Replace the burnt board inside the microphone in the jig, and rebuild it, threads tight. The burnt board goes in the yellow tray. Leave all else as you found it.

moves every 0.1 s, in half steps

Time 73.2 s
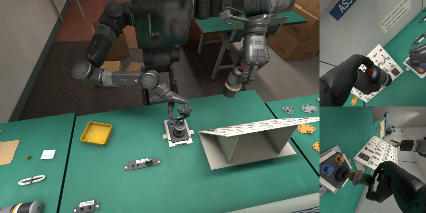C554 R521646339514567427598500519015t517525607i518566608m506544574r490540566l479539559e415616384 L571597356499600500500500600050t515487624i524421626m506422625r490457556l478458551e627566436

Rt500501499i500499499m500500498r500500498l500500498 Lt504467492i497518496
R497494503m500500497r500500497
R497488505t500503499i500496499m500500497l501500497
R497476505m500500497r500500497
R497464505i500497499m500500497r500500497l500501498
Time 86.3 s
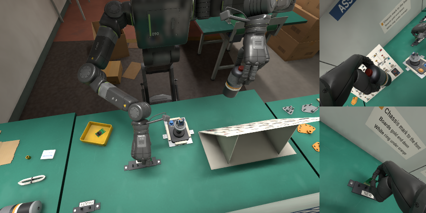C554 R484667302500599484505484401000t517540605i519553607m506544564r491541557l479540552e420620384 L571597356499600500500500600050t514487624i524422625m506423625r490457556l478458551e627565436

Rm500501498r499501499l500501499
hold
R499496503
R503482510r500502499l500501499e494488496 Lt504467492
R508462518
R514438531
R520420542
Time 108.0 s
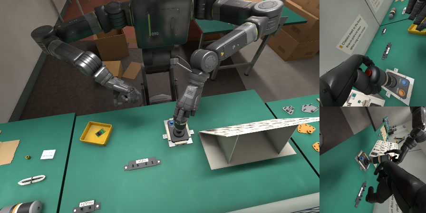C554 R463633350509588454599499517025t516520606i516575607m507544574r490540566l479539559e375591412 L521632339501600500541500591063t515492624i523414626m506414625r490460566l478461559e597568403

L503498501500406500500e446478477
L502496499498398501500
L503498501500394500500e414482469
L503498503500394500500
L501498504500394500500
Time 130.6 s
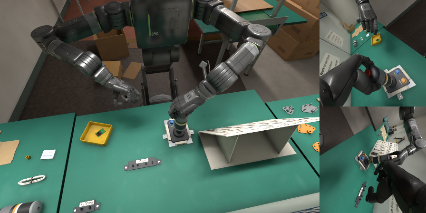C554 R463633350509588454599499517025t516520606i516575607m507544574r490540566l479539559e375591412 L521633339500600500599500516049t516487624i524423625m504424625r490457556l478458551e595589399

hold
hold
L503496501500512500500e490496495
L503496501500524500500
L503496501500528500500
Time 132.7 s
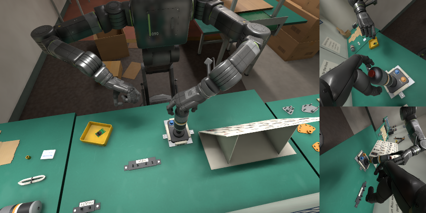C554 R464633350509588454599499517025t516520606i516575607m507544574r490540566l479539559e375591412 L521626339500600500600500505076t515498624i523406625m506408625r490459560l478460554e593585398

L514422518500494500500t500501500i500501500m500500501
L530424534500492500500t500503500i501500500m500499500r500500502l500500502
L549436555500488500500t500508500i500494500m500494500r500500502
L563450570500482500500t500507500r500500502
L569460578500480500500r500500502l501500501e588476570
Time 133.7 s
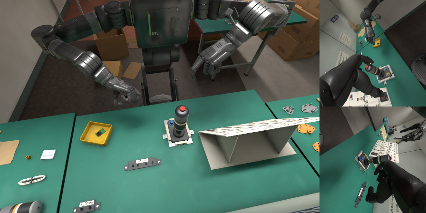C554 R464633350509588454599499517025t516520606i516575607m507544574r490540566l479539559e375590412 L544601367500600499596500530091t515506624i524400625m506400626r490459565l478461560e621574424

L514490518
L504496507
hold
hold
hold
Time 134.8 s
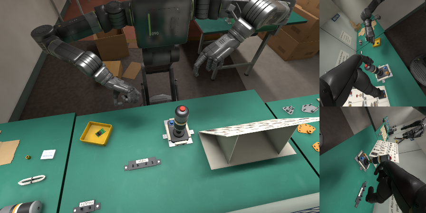C554 R464633350509588454599499517025t516520606i516575607m507544574r490540566l479539559e375590412 L546600369500600500595500531091t515506624i524400625m506400626r490459566l478461560e623574426

done
